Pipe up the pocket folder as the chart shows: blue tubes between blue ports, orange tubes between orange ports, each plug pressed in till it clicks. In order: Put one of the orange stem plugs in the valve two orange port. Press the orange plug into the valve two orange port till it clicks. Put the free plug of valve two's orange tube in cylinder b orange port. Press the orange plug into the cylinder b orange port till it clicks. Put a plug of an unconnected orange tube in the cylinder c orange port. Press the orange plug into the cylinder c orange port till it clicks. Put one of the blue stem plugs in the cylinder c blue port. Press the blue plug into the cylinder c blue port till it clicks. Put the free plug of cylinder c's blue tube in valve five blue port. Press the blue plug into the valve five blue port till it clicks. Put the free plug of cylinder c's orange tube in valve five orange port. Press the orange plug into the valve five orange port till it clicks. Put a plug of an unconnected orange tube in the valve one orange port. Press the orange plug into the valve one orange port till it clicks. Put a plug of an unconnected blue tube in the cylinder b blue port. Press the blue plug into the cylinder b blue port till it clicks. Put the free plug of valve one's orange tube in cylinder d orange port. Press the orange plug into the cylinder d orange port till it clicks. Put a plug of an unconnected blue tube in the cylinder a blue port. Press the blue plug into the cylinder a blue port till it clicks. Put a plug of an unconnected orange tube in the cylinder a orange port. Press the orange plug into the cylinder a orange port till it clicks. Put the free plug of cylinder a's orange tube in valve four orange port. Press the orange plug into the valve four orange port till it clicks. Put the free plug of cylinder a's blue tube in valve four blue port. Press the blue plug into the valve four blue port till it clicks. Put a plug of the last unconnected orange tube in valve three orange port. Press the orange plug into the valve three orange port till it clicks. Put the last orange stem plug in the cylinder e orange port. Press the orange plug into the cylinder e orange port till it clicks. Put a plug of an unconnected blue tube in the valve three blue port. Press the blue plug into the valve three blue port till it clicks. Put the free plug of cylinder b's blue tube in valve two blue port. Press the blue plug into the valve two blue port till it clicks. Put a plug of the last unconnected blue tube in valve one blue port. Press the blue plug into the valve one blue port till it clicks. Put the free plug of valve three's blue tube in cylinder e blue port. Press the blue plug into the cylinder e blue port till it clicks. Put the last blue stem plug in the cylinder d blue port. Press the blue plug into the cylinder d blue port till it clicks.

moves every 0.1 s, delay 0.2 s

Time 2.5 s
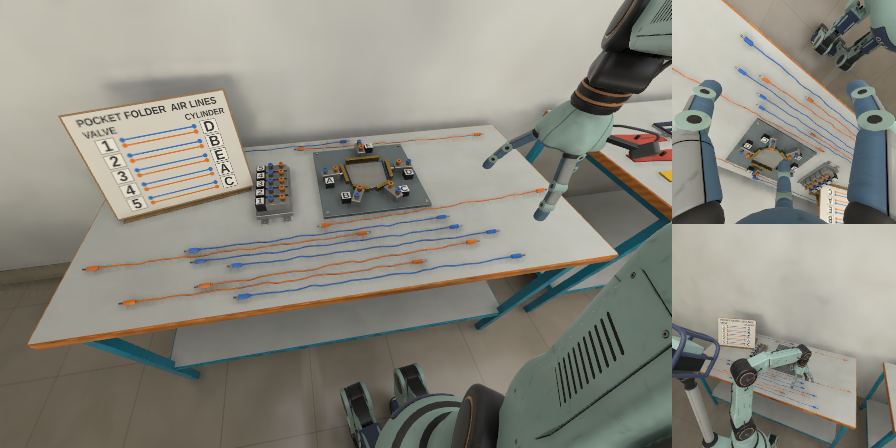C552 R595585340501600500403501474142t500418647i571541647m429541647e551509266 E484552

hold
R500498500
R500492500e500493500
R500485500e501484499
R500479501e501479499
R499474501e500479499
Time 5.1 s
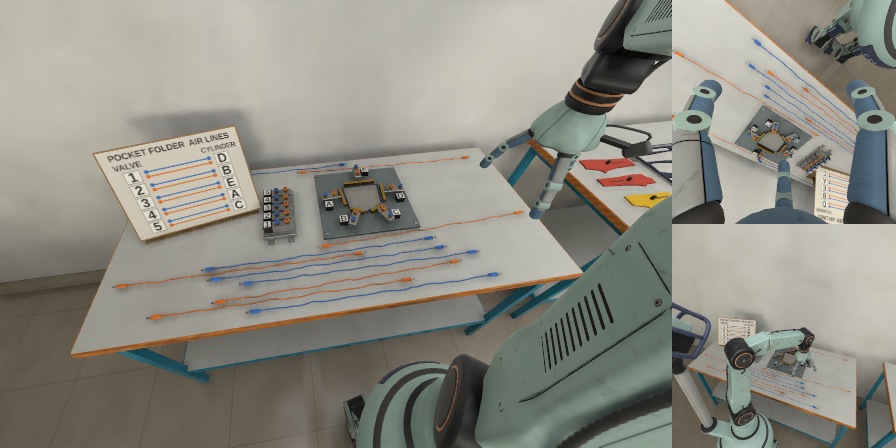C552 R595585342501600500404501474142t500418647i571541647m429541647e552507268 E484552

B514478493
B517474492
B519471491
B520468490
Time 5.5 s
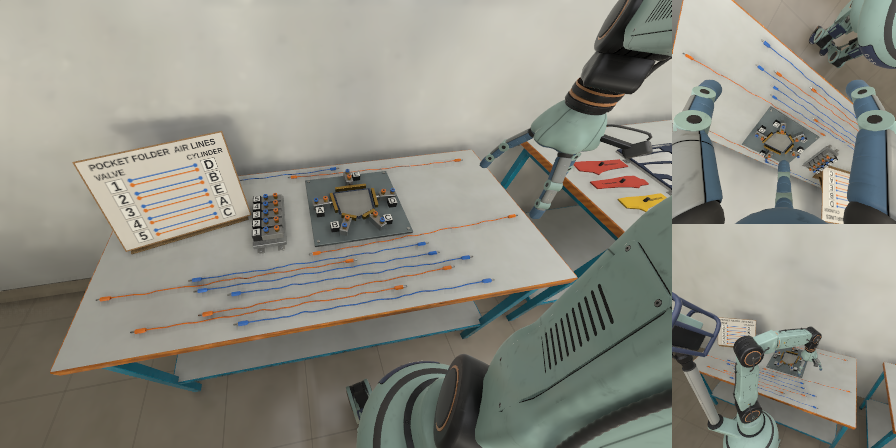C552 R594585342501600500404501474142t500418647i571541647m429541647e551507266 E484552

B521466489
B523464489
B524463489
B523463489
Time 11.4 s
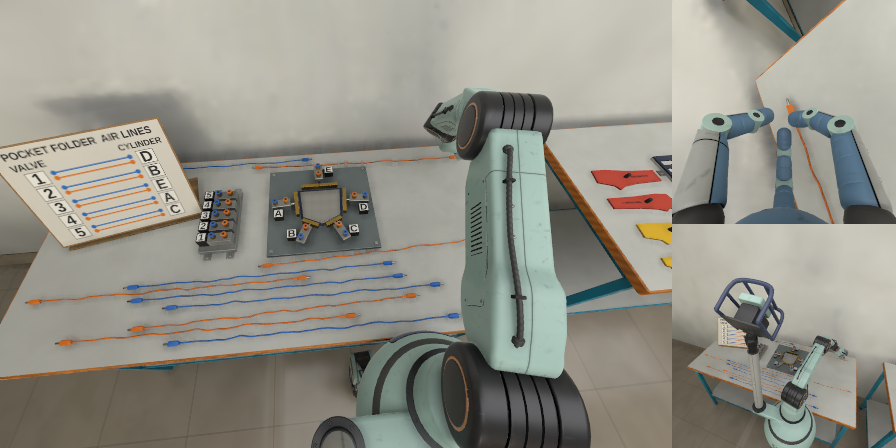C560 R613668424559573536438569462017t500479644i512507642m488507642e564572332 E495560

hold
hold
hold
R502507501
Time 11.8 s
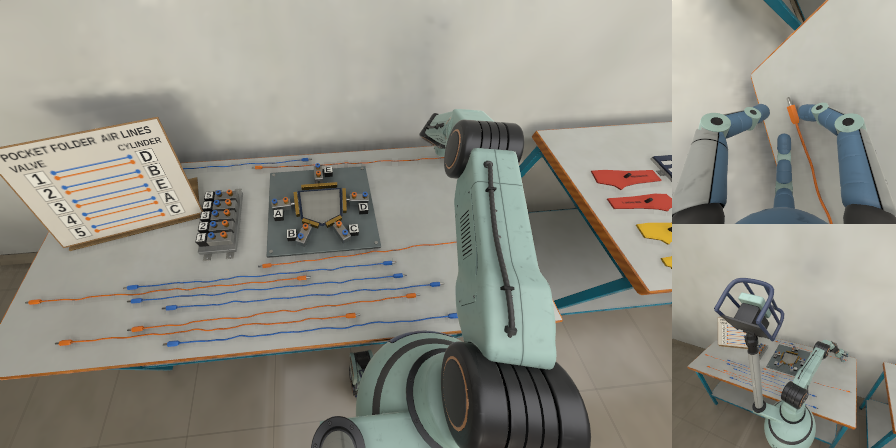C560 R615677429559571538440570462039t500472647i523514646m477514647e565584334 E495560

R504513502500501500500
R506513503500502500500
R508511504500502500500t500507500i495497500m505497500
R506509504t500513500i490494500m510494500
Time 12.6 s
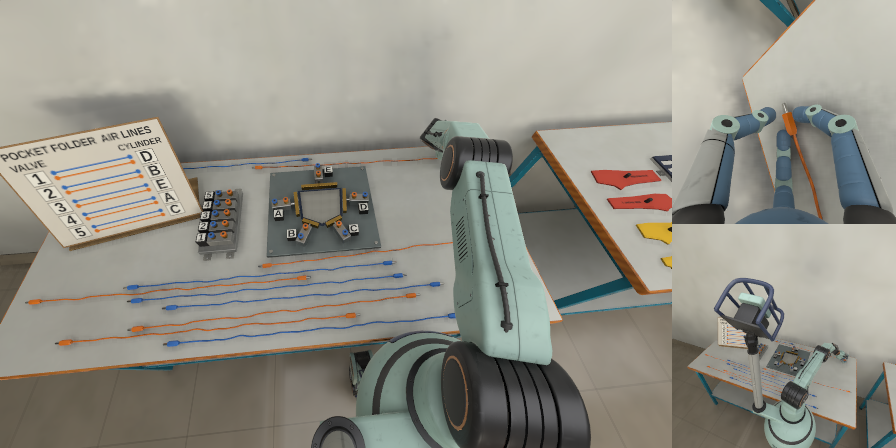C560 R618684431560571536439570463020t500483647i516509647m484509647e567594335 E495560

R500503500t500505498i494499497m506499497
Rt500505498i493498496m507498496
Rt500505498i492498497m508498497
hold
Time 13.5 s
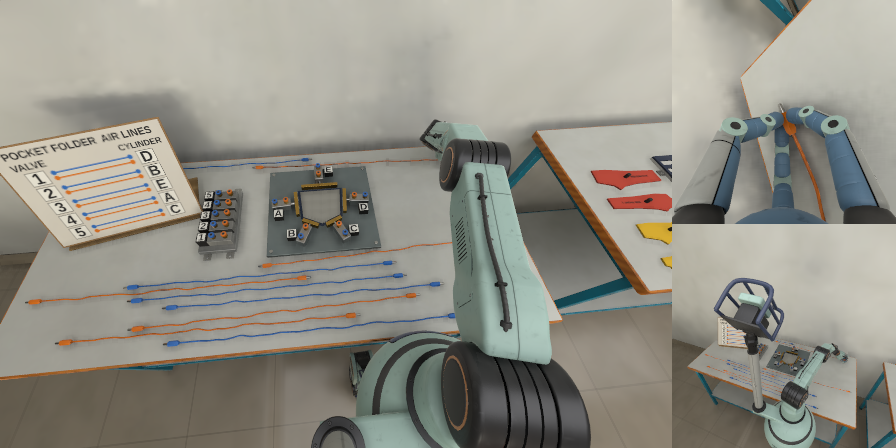C560 R619684431560571537439571463008t500491645i513504646m487504646e567595335 E495560

R500485500t500502499i493498497m506498497
R500490500t500503499m507498497
Rt500503499i491497496m509497496
Rt500504498i490497495m509497495
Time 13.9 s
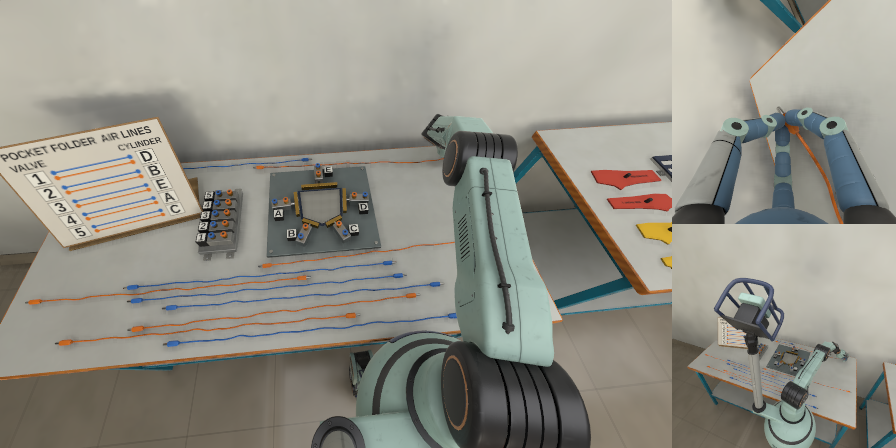C560 R619679431560571537439571463004t500493644i510504645m490504645e567590335 E495560

Rt500504498i489496494m510496495
Rt500502499i491497496m509497496
Rt500499500i495499497m505500498
R498496499t500505497i488495493m512496493
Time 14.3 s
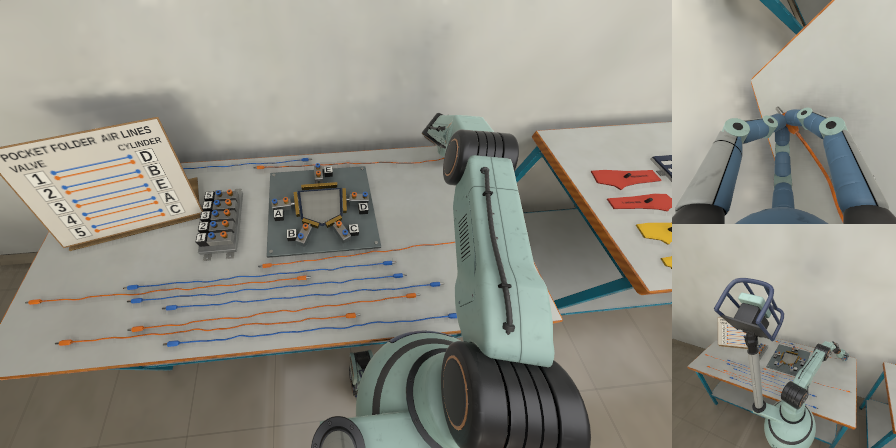C560 R619679431560571537439571463002t500494644i510504645m490503645e567589335 E495560

R492487497t500507496i485494491m514494491
R481479493499500502500t500509495i484493490m516493490
R465478487497499504500i483493489m516493490
R452479482496499506500t500509495i482493489m517493489
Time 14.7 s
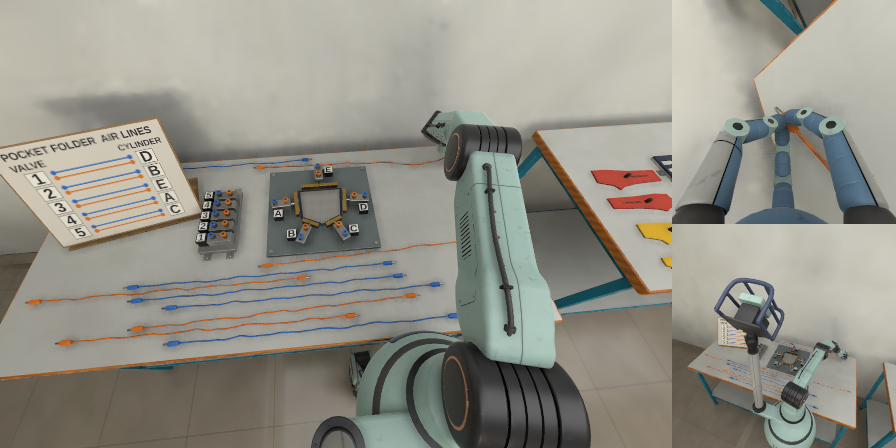C560 R616675430560571537439570463002t500495643i510503645m490503645e566586334 E495560

R446482480495499507500i481493488m518492489
R443484479494499508500
R443486478494499509500
R443486478493499510500
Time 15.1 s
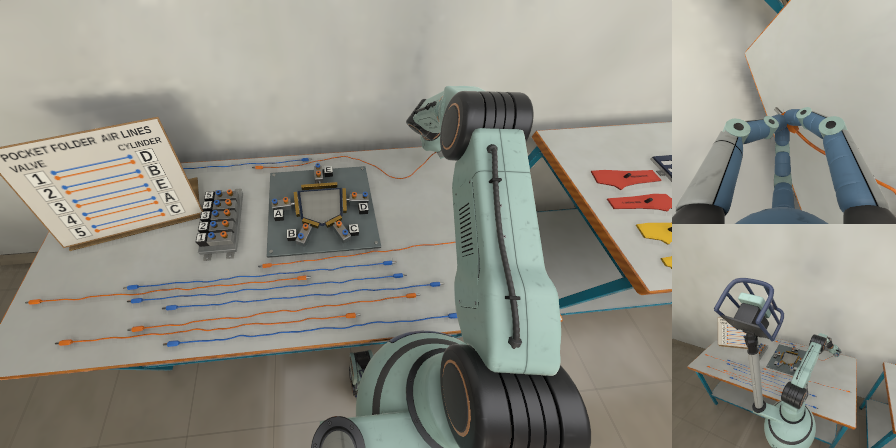C560 R595667423553578534434563458001t500496643i510503645m490503645e557569332 E495560

R443486479492498511500
R443487479492498512500
R442486479492498513500
R444486480492498513500
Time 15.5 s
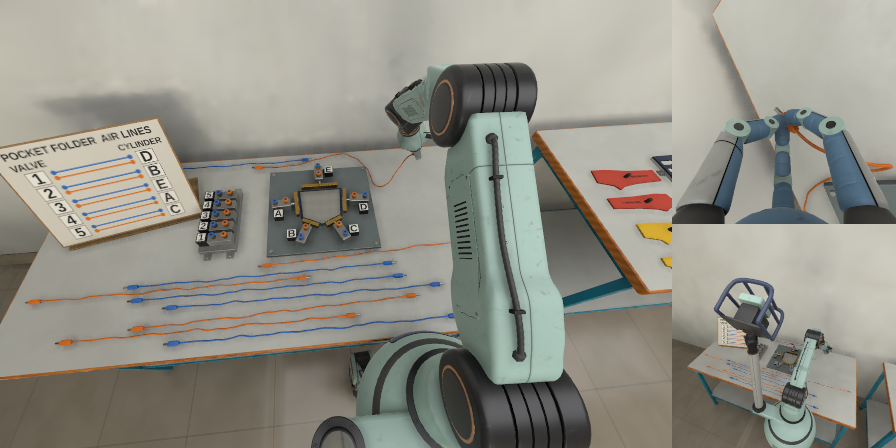C560 R569661414539588527427548451001t500496643i510503645m490503645e548556327 E495560

R444486480491498513500
R442486479491498513500
R442486479491498514500
R444486479491498514500
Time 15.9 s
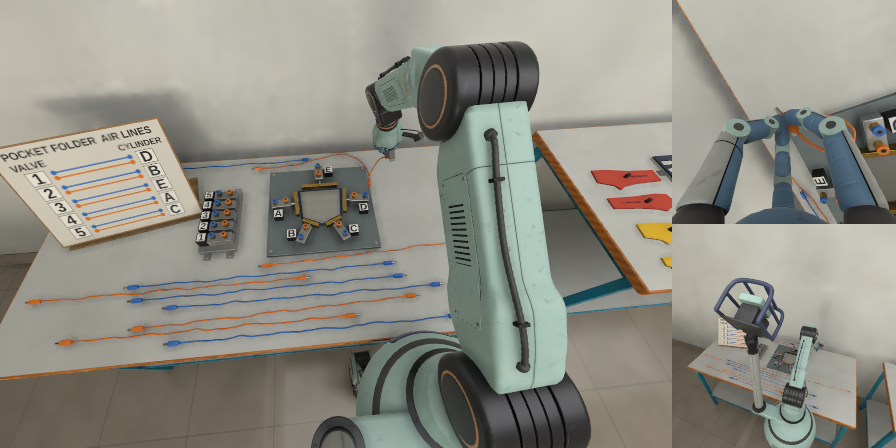C560 R544655405522596518421528445001t500496643i510503645m490503645e541548322 E495560

R444485480491498514500
R443486480491497514500
R442486480491497515500
R442486480491498515500
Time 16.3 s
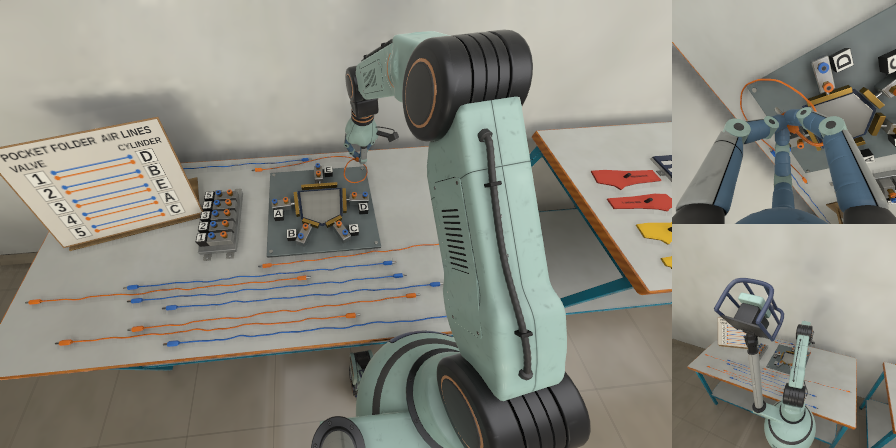C560 R519649396502600506420505441001t500496643i510503645m490503645e535544318 E495560

R442486480491498514500
R442487480491497514500
R443488480491497514500
R443489479492498513500
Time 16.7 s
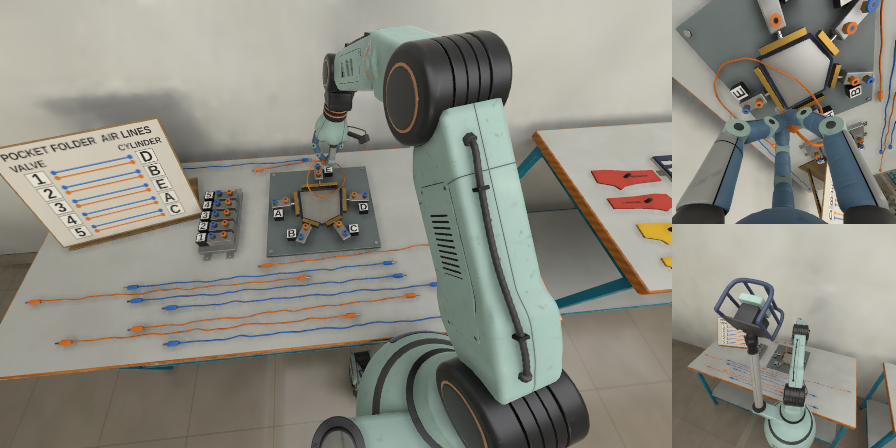C560 R493643388482598494423482439001t500496643i510503645m490503645e529544316 E495560

R443494478492498513500
R442499476492498513500
R443506475492498512500
R446512474493498511500
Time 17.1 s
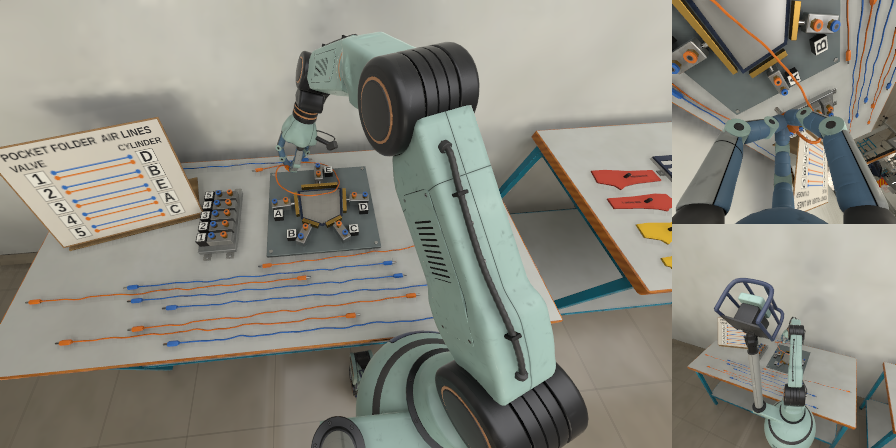C560 R467639378464592482431461440001t500496643i510503645m490503645e522546316 E495560

R446519473493499511500
R447521472494499511500
R448519472495499510500
R451518473496499508500
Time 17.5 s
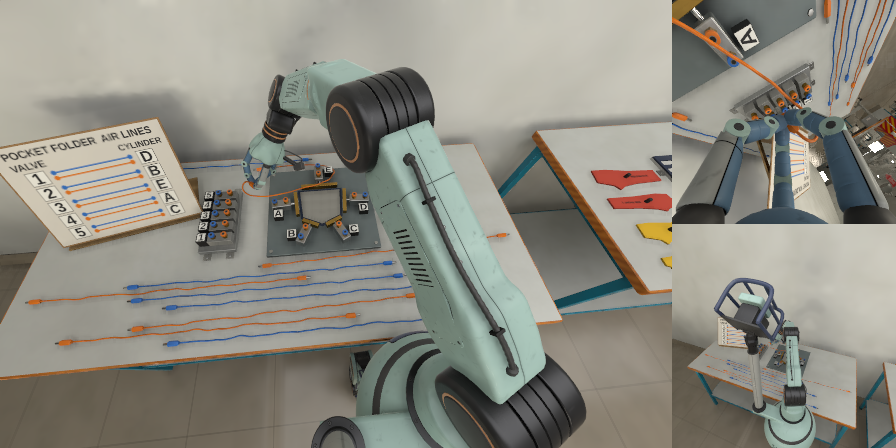C560 R443645367451582472439445443001t500496643i510503645m490503645e513553316 E495560

R459523477496499506500
R471527485497499505500
R486529493
R496524498
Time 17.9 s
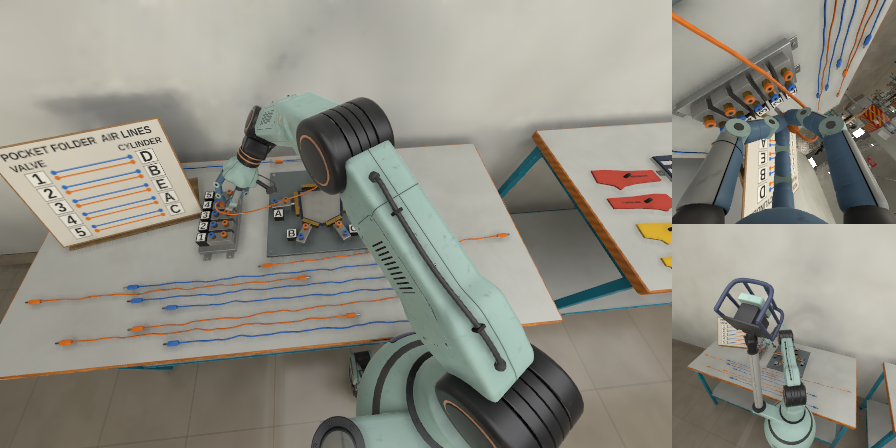C560 R423654356443575466447435445001t500496643i510503645m490503645e503562315 E495560

R500513500
hold
hold
R500500500
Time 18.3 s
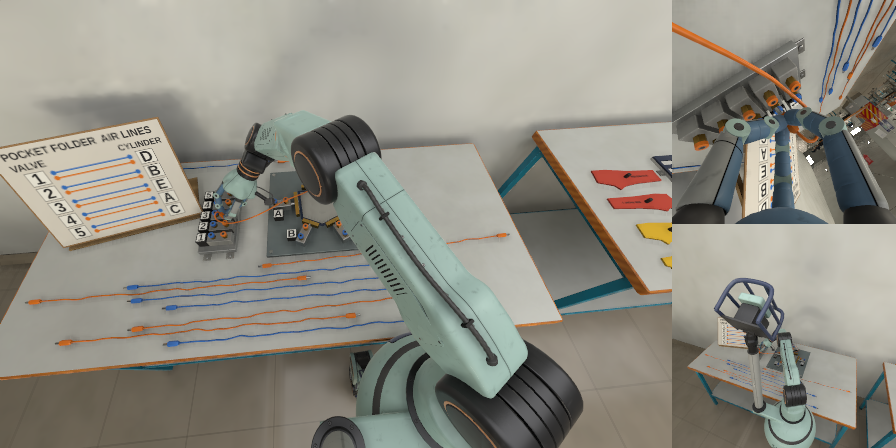C560 R421662355442574465448434445001t500496643i510503645m490503645e500570316 E495560

hold
R499501500496500497500
R497502502491500493500
R497506502491500493500
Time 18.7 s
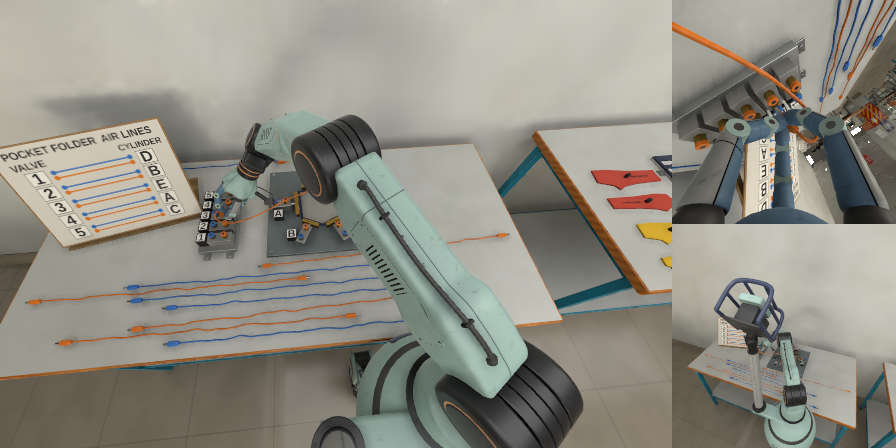C560 R421662355443574465448434446001t500496643i510503645m490503645e500570317 E495560

R498508501
R498507500
R497504500
R496504500
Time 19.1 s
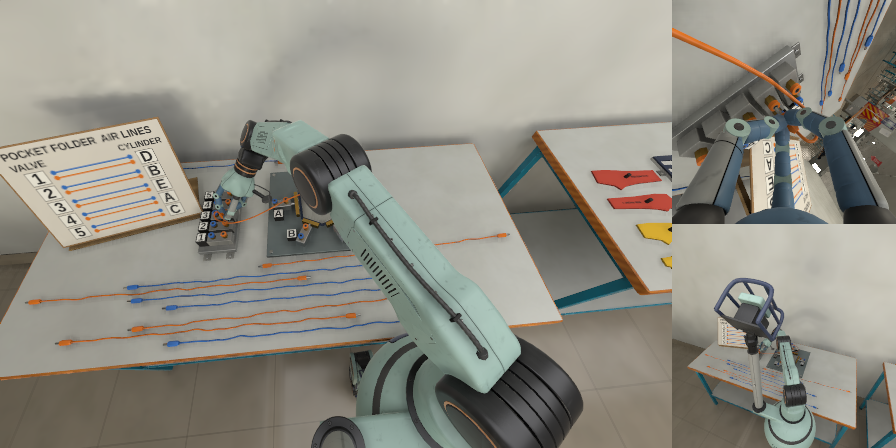C560 R420664356448574458443433452001t500496643i510503645m490503645e499579318 E495560

R495503500
R497503500
R501502500
R502502500
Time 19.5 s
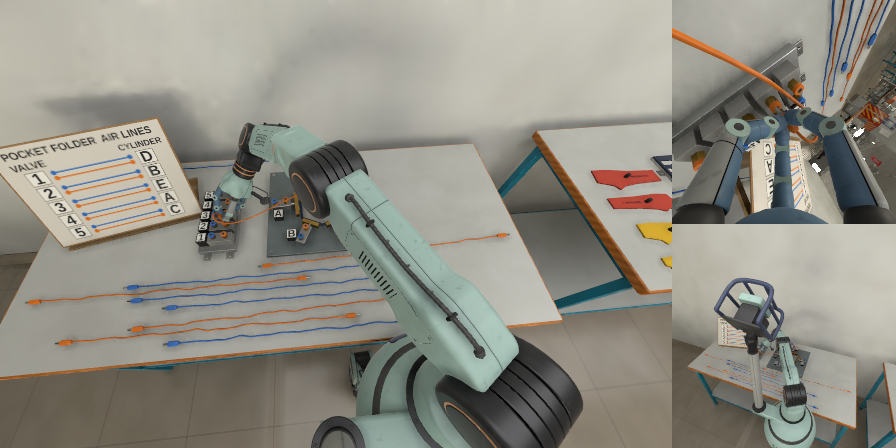C560 R418666356448574458443433452001t500496643i510503645m490503645e498582318 E495560

R500504500
R499506500
R499507500
R500507500
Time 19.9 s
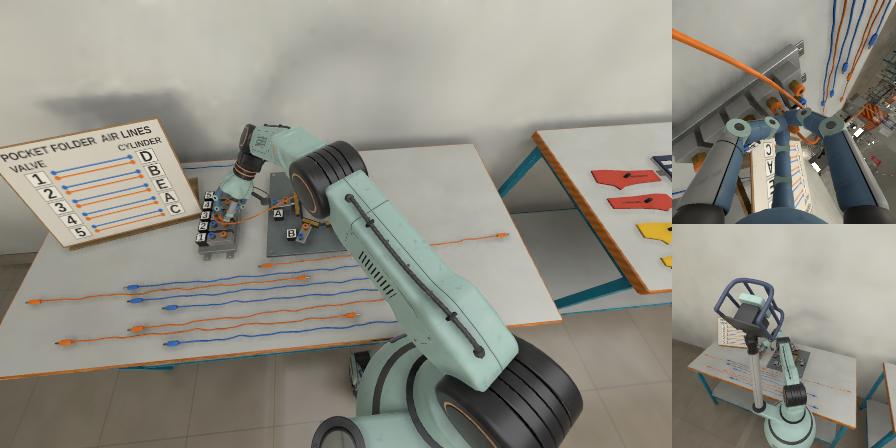C560 R418667356448574458443433452000t500497643i510504645m490503645e497583318 E495560

hold
hold
hold
hold
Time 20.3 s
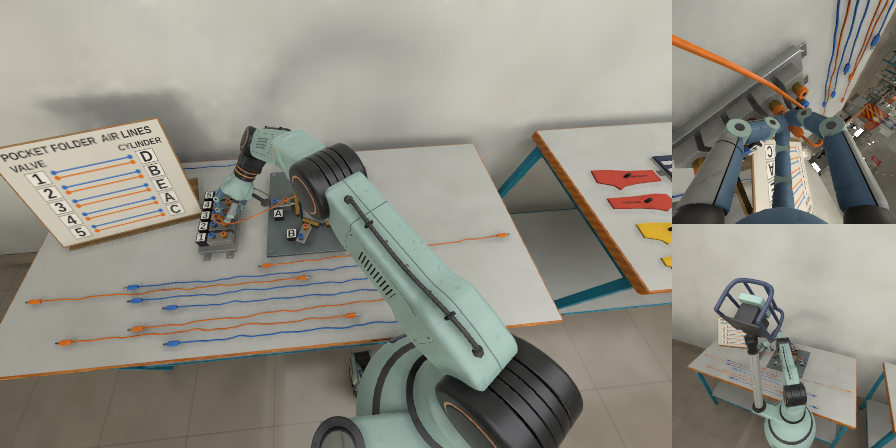C560 R418668356448574458443433453000t500497642i510504645m490504645e497584318 E495560

R500504500
R500506500
hold
Ri482492488m518491488
